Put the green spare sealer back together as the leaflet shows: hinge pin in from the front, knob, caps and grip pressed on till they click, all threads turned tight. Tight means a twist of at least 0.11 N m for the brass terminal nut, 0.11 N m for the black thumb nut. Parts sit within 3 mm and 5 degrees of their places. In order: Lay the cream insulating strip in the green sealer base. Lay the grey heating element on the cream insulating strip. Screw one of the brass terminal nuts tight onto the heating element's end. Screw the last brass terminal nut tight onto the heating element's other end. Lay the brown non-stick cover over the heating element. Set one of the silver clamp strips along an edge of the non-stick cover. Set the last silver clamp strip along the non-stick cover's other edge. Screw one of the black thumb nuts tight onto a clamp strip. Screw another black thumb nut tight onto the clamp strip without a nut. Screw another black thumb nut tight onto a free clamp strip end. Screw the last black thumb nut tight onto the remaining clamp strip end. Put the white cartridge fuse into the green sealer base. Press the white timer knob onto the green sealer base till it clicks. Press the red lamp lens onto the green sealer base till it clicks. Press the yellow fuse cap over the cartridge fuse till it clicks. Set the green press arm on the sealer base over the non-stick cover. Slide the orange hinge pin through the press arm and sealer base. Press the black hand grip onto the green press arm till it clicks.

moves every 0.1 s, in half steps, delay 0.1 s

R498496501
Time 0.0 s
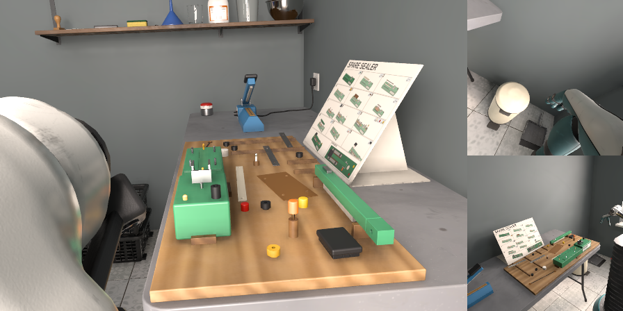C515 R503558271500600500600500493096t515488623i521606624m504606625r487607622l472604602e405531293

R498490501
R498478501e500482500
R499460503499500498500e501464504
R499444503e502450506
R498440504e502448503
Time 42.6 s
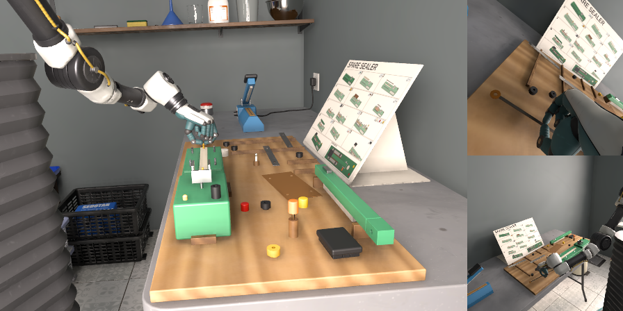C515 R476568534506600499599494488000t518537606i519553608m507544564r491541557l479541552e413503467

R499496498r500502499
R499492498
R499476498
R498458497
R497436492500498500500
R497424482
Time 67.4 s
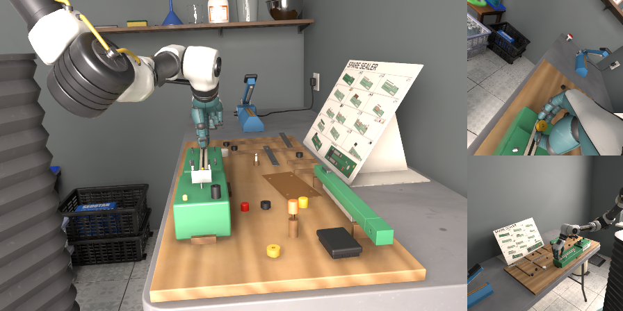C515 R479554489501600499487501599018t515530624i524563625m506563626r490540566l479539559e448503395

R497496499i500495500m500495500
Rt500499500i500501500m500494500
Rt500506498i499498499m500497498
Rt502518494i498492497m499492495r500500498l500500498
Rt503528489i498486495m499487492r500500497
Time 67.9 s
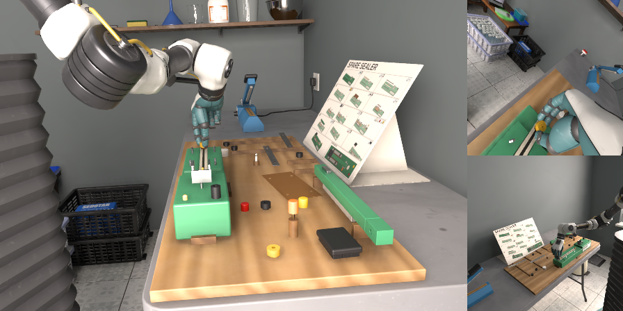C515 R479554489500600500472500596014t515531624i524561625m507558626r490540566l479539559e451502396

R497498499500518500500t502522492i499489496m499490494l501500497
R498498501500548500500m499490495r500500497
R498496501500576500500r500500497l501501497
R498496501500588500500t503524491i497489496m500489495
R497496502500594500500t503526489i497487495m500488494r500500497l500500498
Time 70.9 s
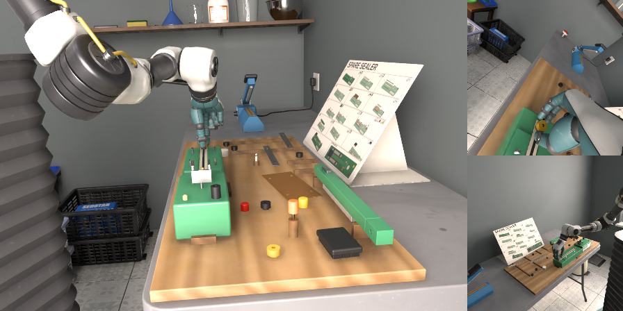C515 R479554489501600500494500600017t515531625i524563626m506563625r490540565l479539559e447504394

Rt500501499i500494500m500495500
R500496500498496501500i500498500m500495500
Rt500512496i499496498m500497498
Rt501524492i497491496m499492495r500501498l500500498
Rt503534486i496485493m499487492r500500497
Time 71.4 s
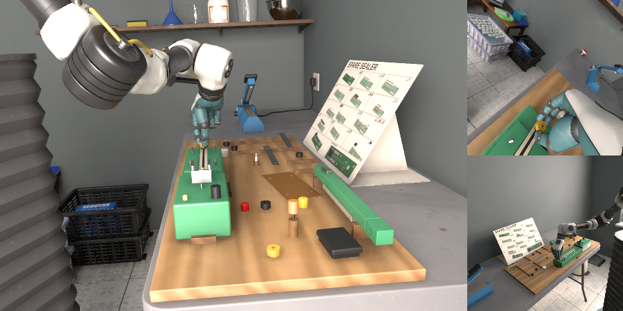C515 R479554489500600500472500596012t516531625i525559626m507559626r490540565l479539559e451502397

Rt503534485i497484493m499486492l501500497
R498496501500508500500i497483493m499486493r500500497
R498496501500536500500t503532486r500500497l501501498
R497496502500566500500l501501498
R497496502502584499500r500500497l500500498
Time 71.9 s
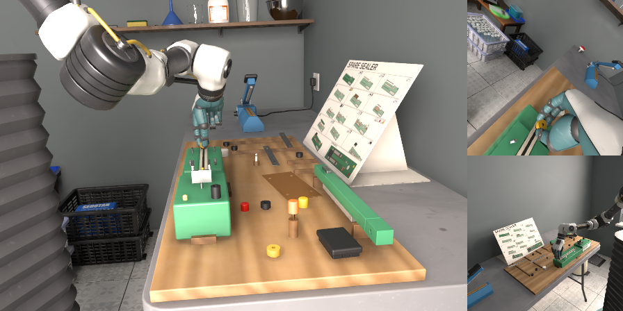C515 R479554489500600499481501598008t515535624i524559625m505558625r490540561l479540556e450502395

R498498504502590499500l500500498
R498498504501598497500
R499496503499602498500r500501498l500501498
R501496504499610498500
R501498504499616498500
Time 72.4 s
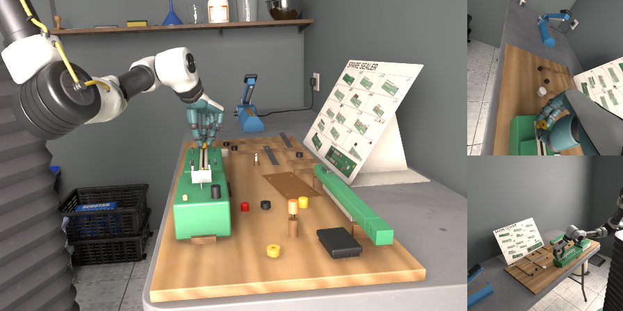C515 R479554489500600500557500582008t515535624i524559625m505558625r490540558l479540553e429515398

R501498504499622498500r499501499l500501499
R502496503497624499500
R502496503497624499500
R502498503497628499500t504526489i497486495m500489495r500501499
R501496502499626498500t501511497i499495498m500496498r500501500
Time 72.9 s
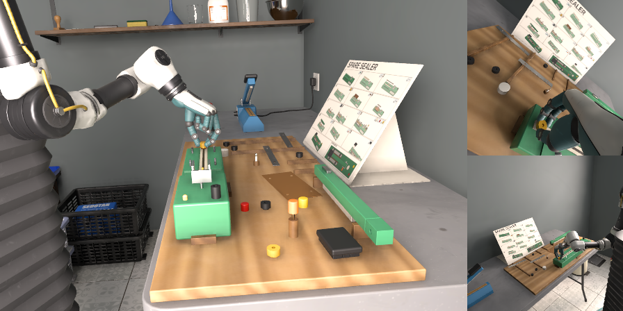C515 R479554489499600501600501492008t514534625i524558625m505558625r490541557l478542551e411521425

R501496502497612499500t501499500i500501500m500501500r500499500
R501496502497538499500t501497500i500504500m500503500r500499501
R500496500497448499500t501496500i500506500m500505500
R496498498500392500500t502494499i500507500m501507499r500500502l500500502
R495496496500376500500i500504500m501507500r500501505l500498505
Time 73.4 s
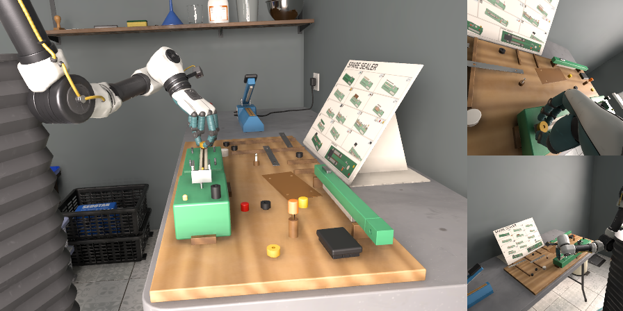C515 R480554490500600500578500437015t514531625i524560625m505561625r490541557l478542551e413518438

R495496496500374500500t501497499m501503500r500500505l500499503
R499496498500374500500t500500501m501500501l501498505
R500498500502374499500t500501500r500500502l501499504
R498498501502378499500r500500502l501499503
R496498501500386500500r500500502l500500502
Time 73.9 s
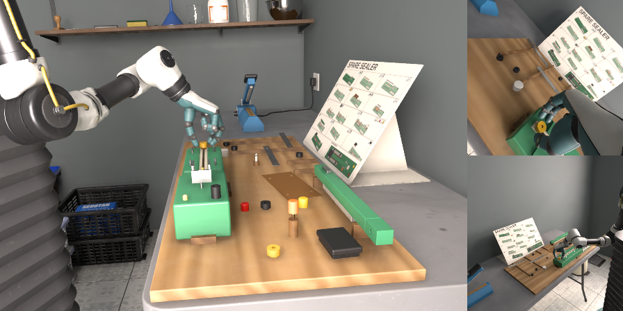C515 R480554489500600500588500547024t515527625i524566625m506567625r490541562l479539557e417520410

R496496501501392502500r500500502
R497496499501398502500r500500502
R499498498501402502500t500501500i500498500m500497500r500499502
R500498500499408503500t500504500i500496500m500495500
R498496501499412503500i500496500m500494500
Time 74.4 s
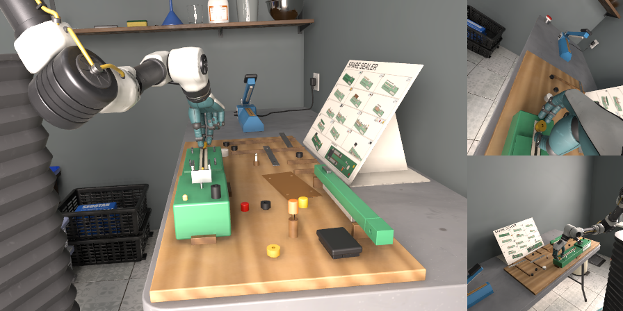C515 R479554489501600500515500599023t515527624i524565625m506566626r490541566l478539559e442507393

R498496501501438502500t500504500i500495500m500494500
R498496501501470502500t500503500i500495500m500494500
Rt500499500i500495500m500497499
Rt500506498i499497499m500496498r500500499
Rt501519494i498492497m499491495r500500497l501500498
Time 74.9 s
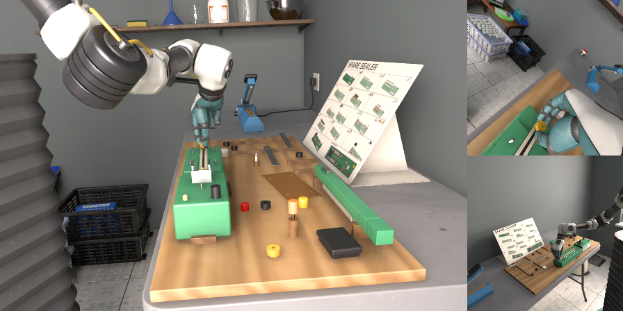C515 R479554489500600500472500596014t516530624i524560626m506559626r490540566l478539559e451502396

R499498498500510500500t503530487i497487494m499486492
R499498498500540500500t503529487i498486494m499486492r500500497l501500497
R497496499500568500500t501521493i498489496m500489496r500500497
R497496502500584500500t501520493i498488496m499489496r500500497l501500498
R497496502500592500500t502523491i497487495m499487494r500500497l500500498
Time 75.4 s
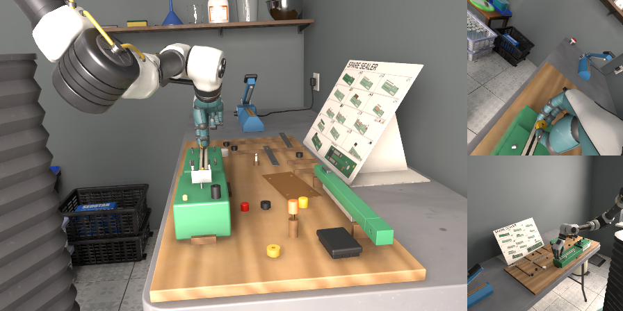C515 R479554489500600500496500600009t516534623i525559625m506558625r490540563l479539557e447504393

R497498502499598498500t504527488i497485494m499486492r500500497l500500498
R498498501499602498500t504529487m500486492l500500498
R499496503499610498500r500501497l500501498
R498496504499616498500l500501498
R498496504499622498500l500501498
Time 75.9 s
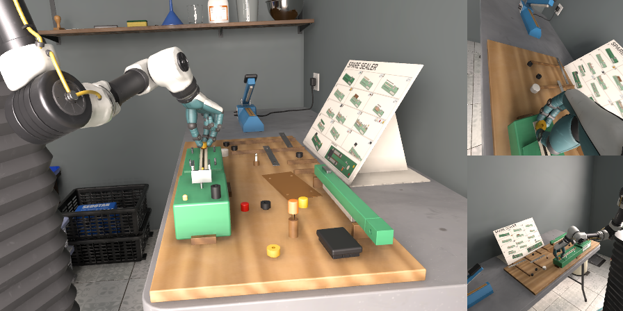C515 R479554489499600500566500575009t515534623i525558625m507557625r490540559l479539554e424517402

R498496504499626498500
R499496506497626499500t505529487r499501499l500501499
R499496506497620499500t504523492i497489496m498489495r500501499
R501496504499594498500t501508498i499496499m499496499r500501500
R499496503499564498500t500499500i500502500m500501500r500499501l500499501
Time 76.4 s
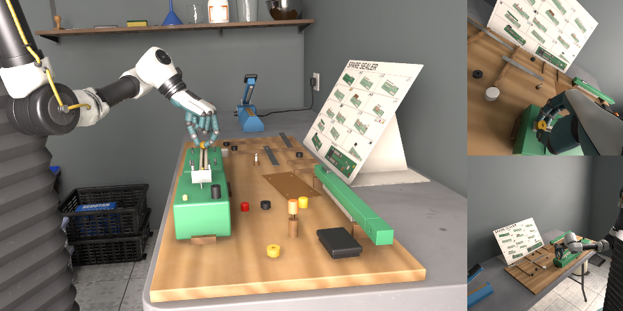C515 R479554489500600500595500470009t514534624i525558625m507557625r490541557l478541551e411520430

R499496503498544501500t501497500i500504500m501503500r500499501
R499496503499540503500t502496499i500506500m501505499
R499496503500540500500t502495500i500507500m500508499r500500502l501499503
R498496501500530500500t502495500i499505500m500508499r500501505l501499504
R496498501498478501500t501499501m499504501r500500505l501499503
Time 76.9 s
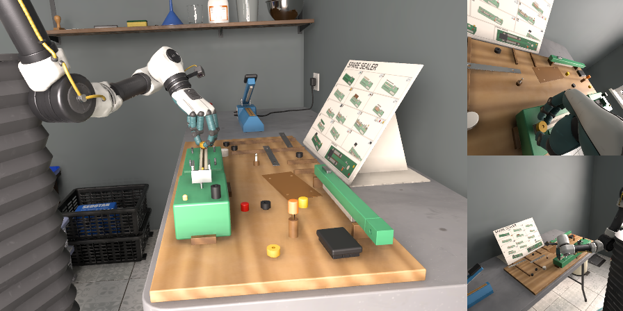C515 R479554489501600500572500431019t514529623i525563625m507563625r490540558l478540553e415517441

R497498499498420501500
R495498496500386500500m500498501r500500502l500500502
R497496495500376500500r500500502
R498496497500374500500l500500502
R500496500502374499500r500500502l500500502
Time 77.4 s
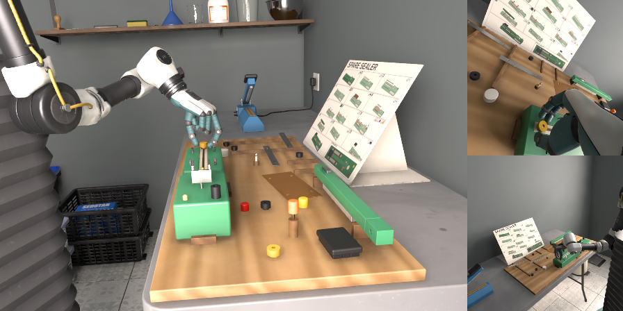C515 R479554489500600500597500475024t515527624i524566625m506567626r490540563l479539557e411521427

R498496501502376499500r500500502
R498496501502380499500
R498496501503386501500
R497496499501392502500
R496496501501398502500
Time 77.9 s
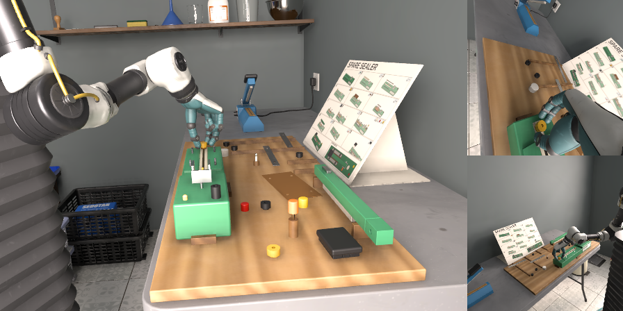C515 R479554489501600499561500579023t515527624i524566625m507566626r490540566l478539559e428516400

R498496501501402502500t500504500i500498501m500496500
R499496503501408502500t500505500i500497501m500494500
R499494503501416502500t500505500i500496500
R498494501501440502500t500505500i500493500m500494500
Rt499500500i500494500m500494500
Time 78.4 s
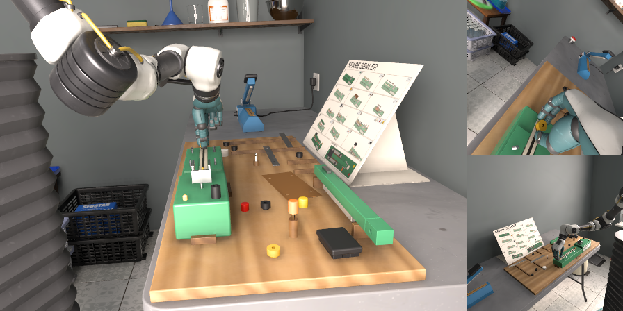C515 R479554489501600499490501600017t515531625i524564626m507562626r490540566l478539559e449503395

Ri500494500m500499500
Rt500511497i499496498m499495497r500500499
Rt502524491i498491496m499490494r500500497l501500498
R500498500500512500500t504530487i497488494m499486492
R498496501500542500500t503523491i498490496m499489494r500500497l501501497
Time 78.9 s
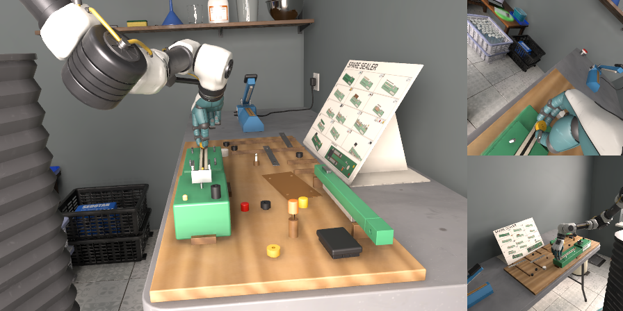C515 R479554489500600500472500596011t515533624i524560626m506559626r490540565l479539559e451502396

R497496502500570500500r500500497
R497496502502586499500t502523491i497488495l500500498
R497496502501594497500t502526489i497487495m500487494r500500497l500500498
R498496504499598498500t503529487i497485494m500486493l500500498
R498496504500604500500t503530486r499500497l500501498
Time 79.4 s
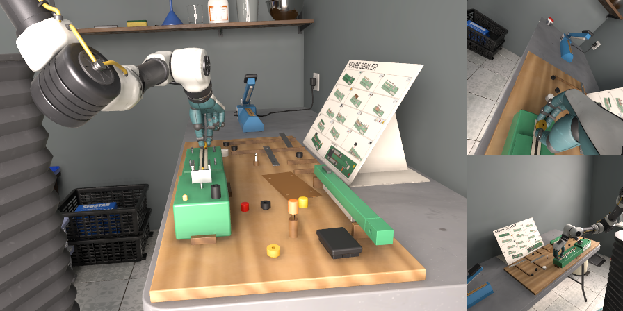C515 R479554489500600500529500596009t516534624i524560625m506558625r491540561l479540555e439509394

R498496504499608498500l500501498
R498496504499608498500r500501498l500501498
R498496504499586498500
R498496504499560498500
R501496504499544498500m498485492r500501499l500501499
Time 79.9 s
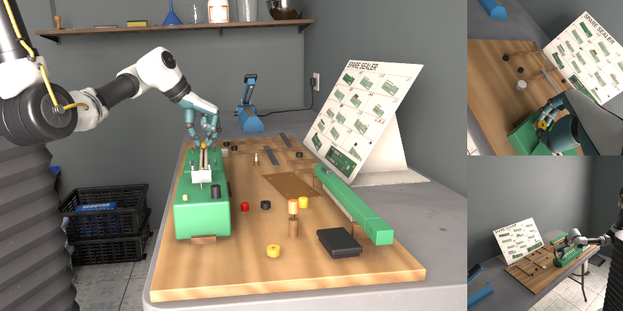C515 R479554489500600500592500539009t515534624i525559625m507558625r490541557l478541552e415521411

R501496504499542498500
R501494504500542500500
R501496504500550500500m499486493r499501499
R502496503500576500500
R501496504498606501500t503522491i497490496m499490495
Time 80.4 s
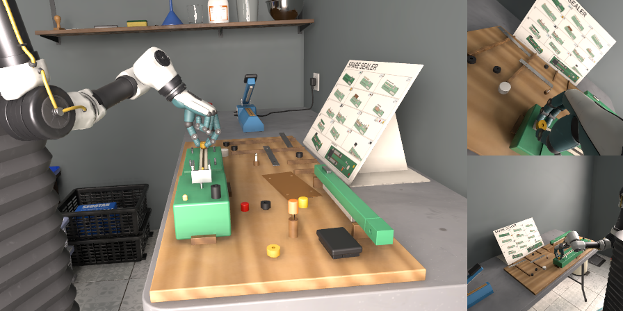C515 R479554489500600501600500500009t515534624i524559625m506558625r490542556l478542551e411521422

R501496504498620501500t501507498i499497499m500497499r501500500
R501494504497600499500t500499500i500501500m500501500
R501494502497518499500t500497500i501503500m501503500
R500496500500434500500t501495500i501506500m500505500r500499501
R496496498500388500500t502495500i500506500m500506499r499499502l500500503
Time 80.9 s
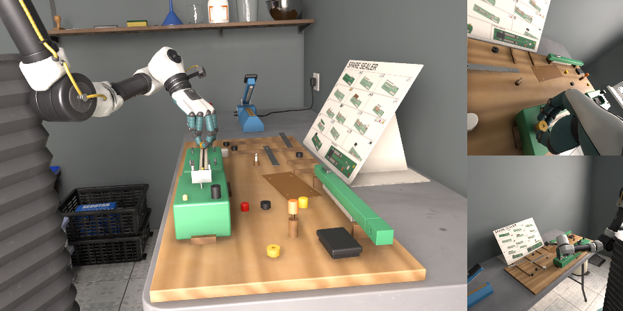C515 R479554489500600500573500431013t514532624i524560625m506560626r491542556l478542551e414517440

R496496498500376500500t501496500m500506499r499498506l500498505
R497496499500374500500t500498500m500503500l501497505
R499498498500374500500t499500500l501498504
R497498499502376499500t500501500i499500500r500500502l500500502
R497498499502380499500m500499500r500500502l500500502
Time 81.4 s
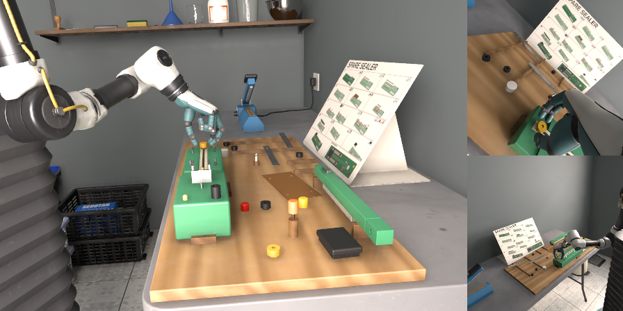C515 R479554489500600499595501531025t515527624i524566625m506567625r490540562l479539556e414521414

R497496499500386500500r500500502
R498496501501394502500r500500502
R498496501501398502500r500500502l501500501
R498498501501404502500t500504500i500497500m500496500
R498498501501408502500
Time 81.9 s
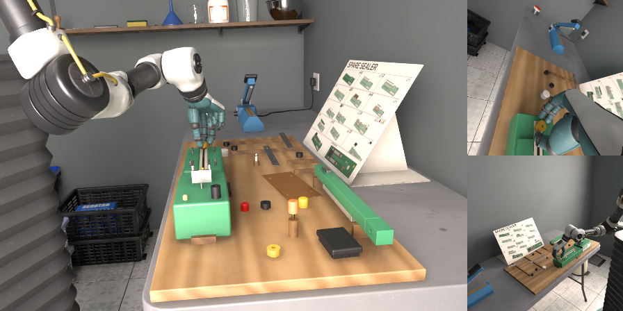C515 R479554489501600499528500596023t515528624i523566625m506566625r490540565l478539558e438509394

R498496501499416503500t500504500i500496500m500496500l500500501
R498496501501444502500t500504500i500496500m500495500
R498496501501474502500t500504500
Rt500499500i500496500m500495500
Ri500498500m500501500
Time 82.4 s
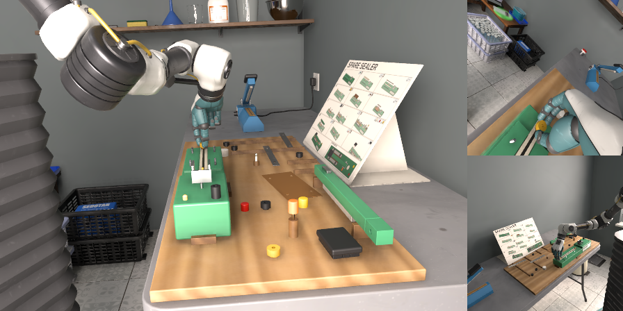C515 R479554489501600500472500596014t515532625i524561625m506560625r490540566l479539560e451502396

Rt501512497i499496499m500495498r500500499l500500499
Rt502524491i498491496m500490494r500500497l500500497
Rt503533486i497485494m499484492l501500497
R499498498t502526489i498487495m499487494r500500497
Rr500500497l501501498
Rt502522492i498488496m500489495l501500498
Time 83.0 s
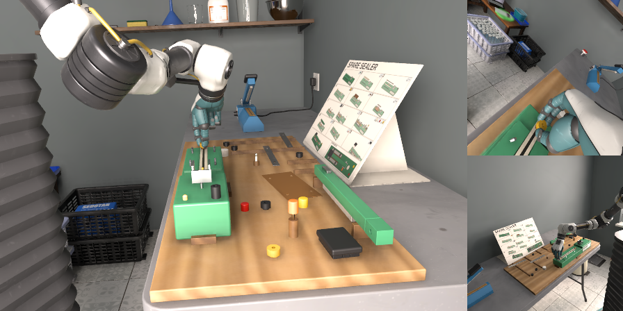C515 R479554489500600500472500596009t516535624i523560625m505558625r490540563l479539557e451502396

Rt501520493i498489496m500490495r500500497l500500498
Rr500500497l500500498
Rl500500498
R498496501500514500500
R498498501500546500500r500501498l500501498
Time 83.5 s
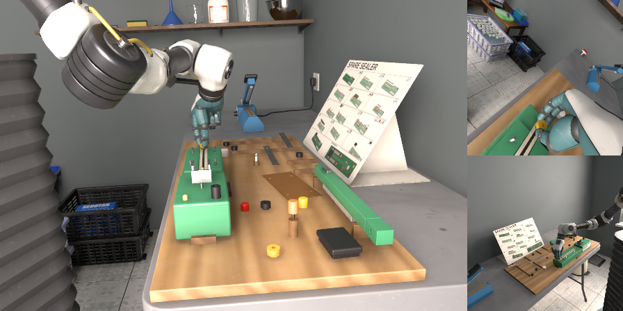C515 R479554489500600500472500596010t516534624i524560625m505558625r490540559l479540553e451502396

R497498499500574500500
R497498499500586500500t502522491
R498498501499592498500t502525490i498487495m500488495r500501499l500501499
R498498501499600498500t503527488i497485494m500487493
R498498501499604498500t503529487m500486493r500502499
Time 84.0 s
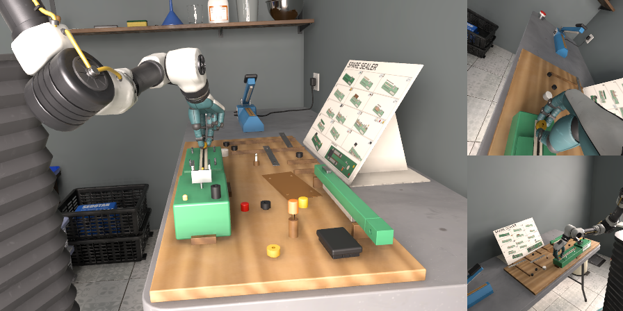C515 R479554489500600500538500592009t515535624i524560625m506559625r490541557l478541551e438509393

R499498503499610498500
R499498503499616498500
R501498502499622498500
R501496502499614498500
R501496502497586499500
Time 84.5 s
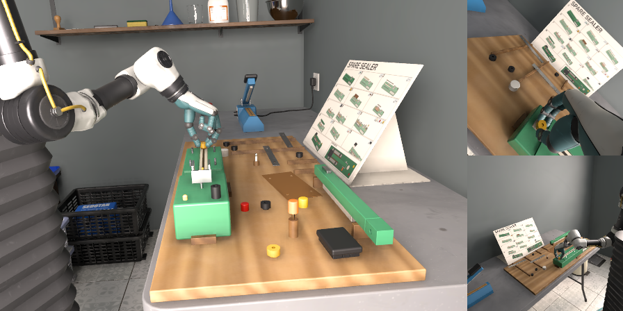C515 R479554489500600501598500518009t515534624i524560625m507558625r490543556l478542551e414521414

R501496502497560499500
R500496500500546500500
R500496500500542500500
R500496500498540501500
R501496502498550501500t503520492i498490496m499491495
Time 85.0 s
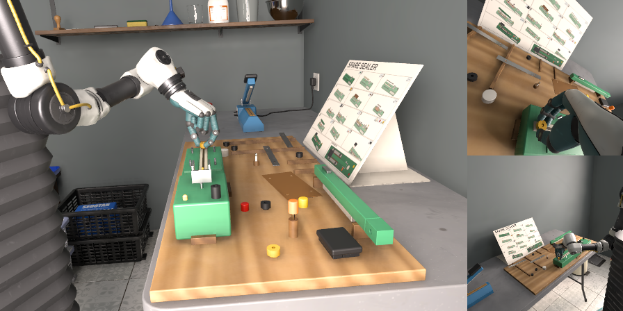C515 R479554489500600501595500469009t514534624i523559625m507558625r490543556l478542551e410520429

R501496502498578501500t501505499i500498499m500498499
R500496500499576498500t500499500i500502500m500502500
R500496500497508499500t500497500i500504500m500504500
R499498498498428501500t501494500i500507501m500506500r500500501l500500501
R498498497501386502500t502495500m500506500r500500503
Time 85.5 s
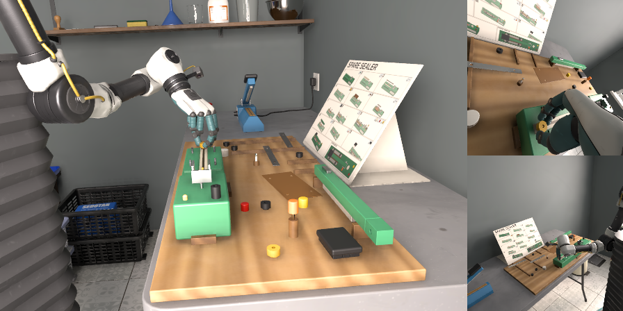C515 R479554489500600500581500442016t513531624i524562625m506562625r490543556l478542551e414517440

R497496495500376500500i500503500r500499503l501498505
R499496498500374500500t501499500m500502500r500498507l500499503
R498498501500374500500r499499504l501498506
R498498501502376499500t500501500m500499500r499500504
R498498501503380501500r500500502
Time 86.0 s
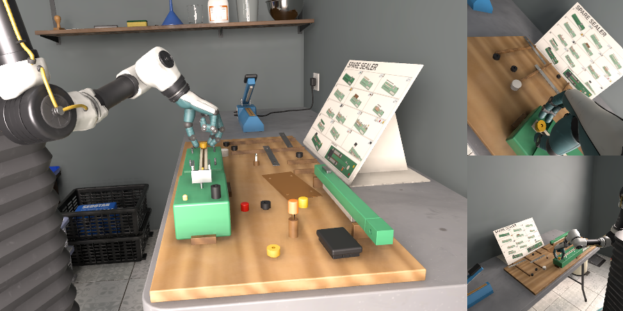C515 R479554489500600499590500543024t515527624i524566625m506567625r490541563l479540557e415521414

R497496499501388502500r500500502l500500502
R497496499501394502500r500500502
R497496502501400502500r500500502
R498498501501402502500t500505500i500497500m500495500r500499501
R499496503501410502500
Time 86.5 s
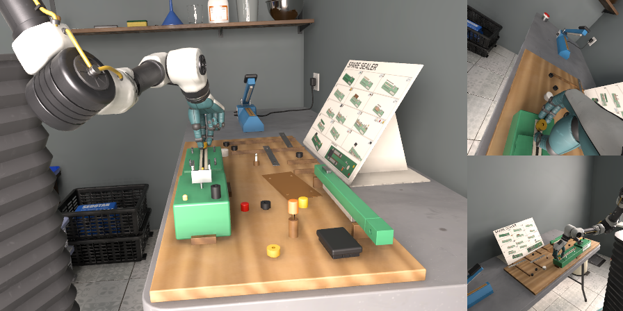C515 R479554489501600500518500598023t515528624i524566625m506566625r490541566l479539560e439509393

R499496503501418502500t500505500i500497500m500495500
R498494501501446502500t500505500i500496500m500495500
Rm500499500
Rt499500500i500496501m500501500
Rt500507498i499498499m500496498
